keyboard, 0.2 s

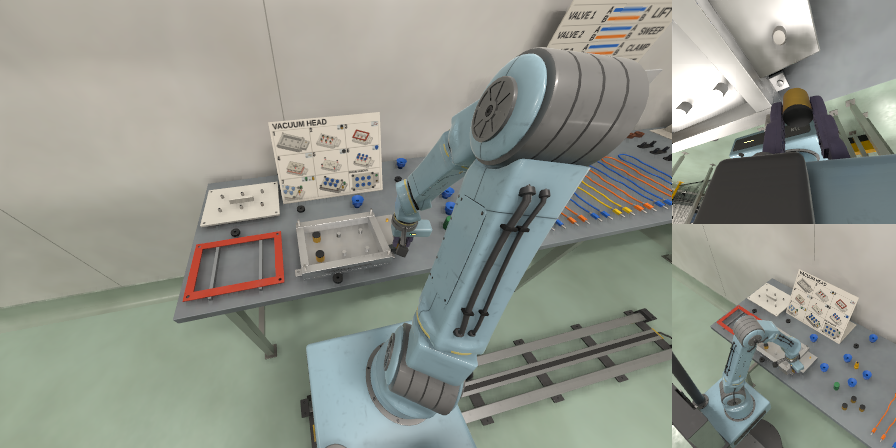R 187 552 412, 0 100 0, 100 0 -1, 26. Base. Camera 625, 0 75 66, 100 0 0

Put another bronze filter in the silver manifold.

> a32 r22 w13 x10
